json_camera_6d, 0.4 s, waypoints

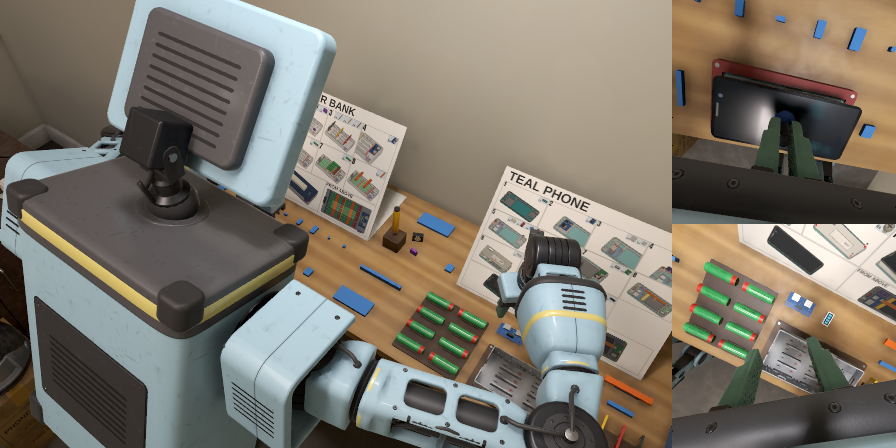R 343 162 1057, 1 52 86, 100 -7 3, 50. L -172 4 1342, 1 67 74, 81 43 -40, 10. Base. Camera 1075, -1 -67 -75
{"right": {"position": [0.343, 0.162, 1.057], "rotation": [-0.075, -0.853, 0.517, 0.997, -0.071, 0.028], "gripper": 0.050}, "left": {"position": [-0.172, 0.004, 1.342], "rotation": [0.586, -0.607, 0.537, 0.810, 0.428, -0.401], "gripper": 0.010}, "base": [0.000, 0.000, 0.000]}

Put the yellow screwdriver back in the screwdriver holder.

{"right": {"position": [0.343, 0.162, 1.057], "rotation": [-0.075, -0.853, 0.517, 0.997, -0.071, 0.028], "gripper": 0.050}, "left": {"position": [-0.175, 0.002, 1.343], "rotation": [0.586, -0.607, 0.537, 0.810, 0.430, -0.398], "gripper": 0.001}, "base": [0.000, 0.000, 0.000]}
